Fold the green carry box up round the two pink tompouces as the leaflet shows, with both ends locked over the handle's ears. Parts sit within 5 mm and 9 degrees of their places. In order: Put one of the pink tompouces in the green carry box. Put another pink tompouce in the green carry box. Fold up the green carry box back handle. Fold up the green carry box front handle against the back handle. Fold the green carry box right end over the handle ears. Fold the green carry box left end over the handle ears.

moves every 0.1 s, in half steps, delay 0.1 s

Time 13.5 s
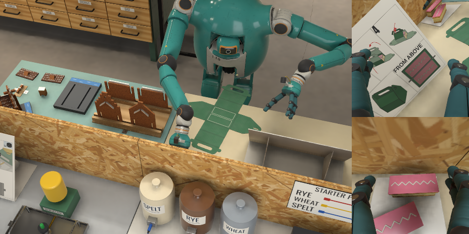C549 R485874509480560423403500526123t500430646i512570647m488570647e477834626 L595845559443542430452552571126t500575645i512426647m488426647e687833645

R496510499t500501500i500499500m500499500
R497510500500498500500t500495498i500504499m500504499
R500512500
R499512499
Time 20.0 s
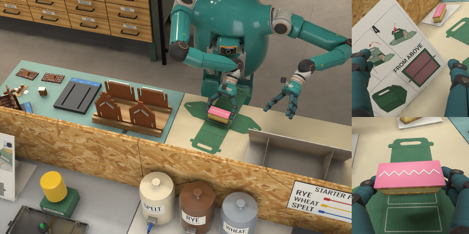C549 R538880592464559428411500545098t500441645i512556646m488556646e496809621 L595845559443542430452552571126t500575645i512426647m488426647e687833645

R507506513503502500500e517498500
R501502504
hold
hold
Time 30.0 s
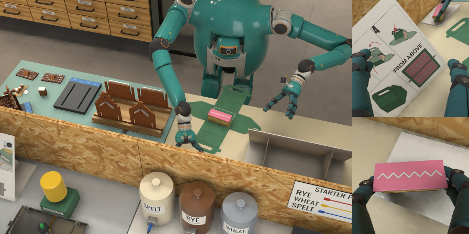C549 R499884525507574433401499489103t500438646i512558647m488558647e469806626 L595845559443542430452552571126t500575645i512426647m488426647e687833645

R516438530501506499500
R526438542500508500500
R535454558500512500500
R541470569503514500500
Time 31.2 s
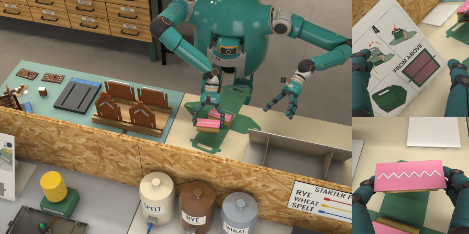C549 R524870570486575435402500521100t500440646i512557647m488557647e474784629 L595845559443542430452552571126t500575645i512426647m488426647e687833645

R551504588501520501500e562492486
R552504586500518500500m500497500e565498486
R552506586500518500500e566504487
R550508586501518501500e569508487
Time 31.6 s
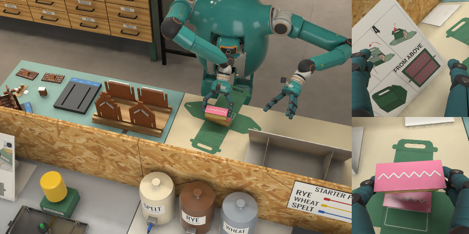C549 R535871589477574437406500534099t500440646i512556647m488556646e488783626 L595845559443543430452552571126t500575645i512426647m488426647e687833645

R544506578501516501500e568506491
R538508566503514500500e559510494
R528500545500510500500t500504500i500496500m500496500
R517500528500506500500
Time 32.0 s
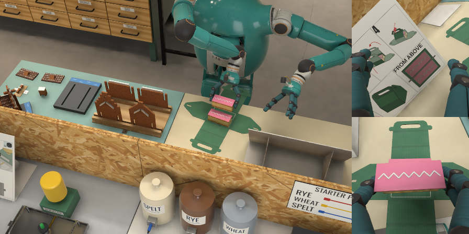C549 R543872603471574440410500544098t500440646i512556647m488556646e500785625 L595845559443542430452552571126t500575645i512426647m488426647e687833645

R507502516
hold
hold
hold
R500506497
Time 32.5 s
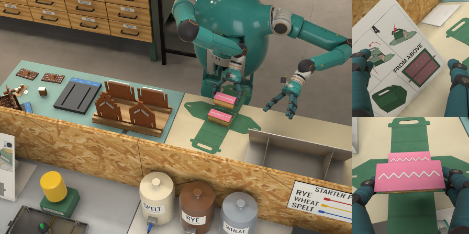C549 R544872605470575440411500545096t500441645i512555646m488555646e502785625 L595845559443542430452552571126t500575645i512426647m488426647e687833645

R500514497500502500500
R499528496
R499536496
R497542497
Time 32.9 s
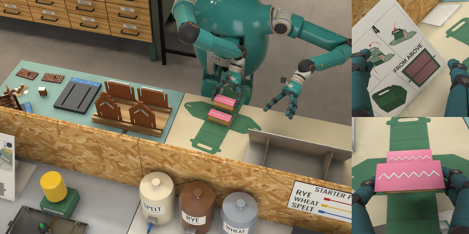C549 R543878605469575441411499546096t500441645i512555646m488555646e503789624 L595845559443542430452552571126t500575645i512426647m488426647e687833645

R496544496500502500500t500505501i500496501m500496501
R496544496
R499540496
R499530496
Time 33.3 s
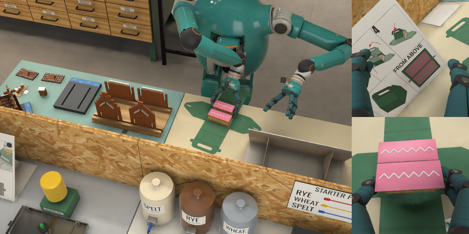C549 R543887604469574441411499546095t500442646i512554647m488554647e504796622 L595845559443542430452552571126t500575645i512426647m488426647e687833645

R500522500
R500514500
R500512500
R499512501
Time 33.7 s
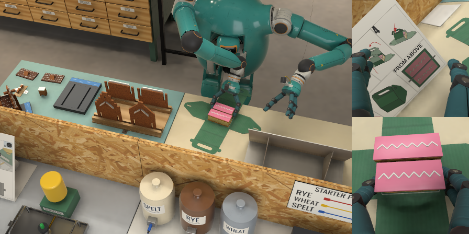C549 R543889603468574441411498546094t500443646i512554647m488554646e505798622 L595845559443542430452552571126t500575645i512426647m488426647e687833645

R499512501
hold
hold
R499506501
R499500501
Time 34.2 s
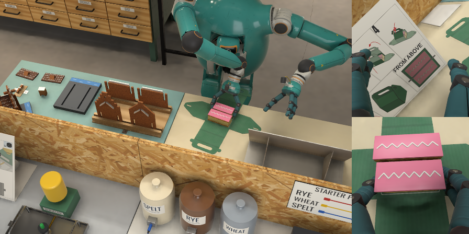C549 R543889603467574441411498546094t500443646i512554647m488554646e506798622 L595845559443542430452552571126t500575645i512426647m488426647e687833645

hold
hold
hold
hold
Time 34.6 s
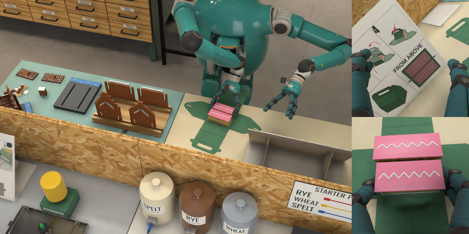C549 R543889603468574441411499546094t500443646i512554647m488554647e505798622 L595845559443542430452552571126t500575645i512426647m488426647e687833645

R500500500500500500500
hold
hold
hold
R500500500500500497500t500502500i500498500 L490502501501502499500t500497500i500503500m500503500
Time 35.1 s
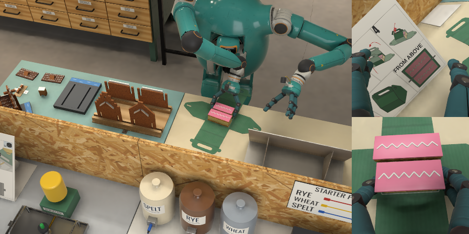C549 R543889603468574441411498546093t500443646i512554647m488554647e505798622 L595845559443542430452552571126t500575645i512426647m488426647e687833645

R500502500t500501500i500499500m500499500 L477504503503504494500t500489500i500511500m500511500
Rt500499500i500501500m500501500 L456506507506506489500t500488500i500512500m500512500
R500502500t500498500i500502500m500502500 L438508509508508486500t500489500i500511500m500511500
R499500501t500497500i500503500m500504500 L419512510510512482500t500492500i500511500m500511500
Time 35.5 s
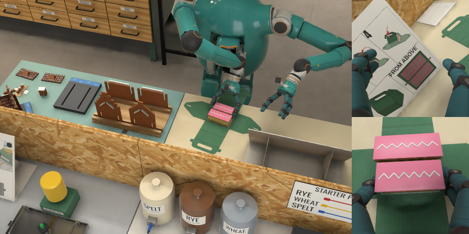C549 R543889603469575441411499546096t500442646i512555647m488554647e505798622 L587846561443549434459552575108t500563646i512438647m488438647e683833636

R499498501t500496500i500504500m500505500 L411514510511514480500t500494500i500511500m500511500
R500492500499502499500t500491500i500511500m500512500 L408516507513514479500t500495500i500511500m500511500
R501480501t500485500i500517500m500518500 L408520504516514476500t500494500i500511500m500511500
R501462504t500490501m500514500 L411526493517512475500t500493500i500511496m500511496
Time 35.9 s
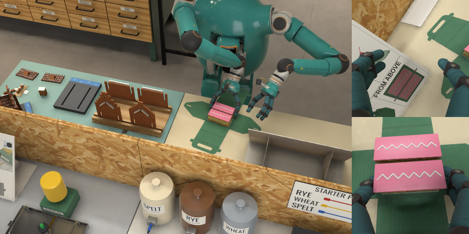C549 R543887604468574441412499547117t500432646i512566647m488566647e505797622 L567850562446564445475550583088t500556646i512451647m488451647e667836616

R501446504500498500500t500495500 L415532483517510475500t500492500i500511492m500511492
R493438499500492500500t500498500 L418540475518510473500t500492500i500512486m500512486
R483438489501484501500t500498499 L421546469518508470500t500491497i500512487m500512487
R466452475500472503500 L421548463518508470500t500491493i500511491m500511491
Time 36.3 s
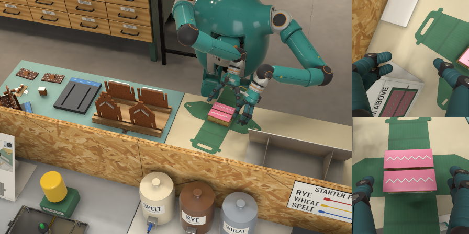C549 R542874603472575440409499541126t500426646i512574647m488574647e499787625 L550859558457580458491542590063t500547646i512467634m488467634e643836601

R450468462499462504500 L422546465520508472500t500491490i500510496m500510496
R439482453499454504500e400464527 L429542469518506473500t500490487i500509499m500509499
R432490449499450507500e388470536 L441536475514506477500t500489490i500505500m500505500
R431494448499446507500e384480545 L458528480510504484500t500491493i500505500m500505500
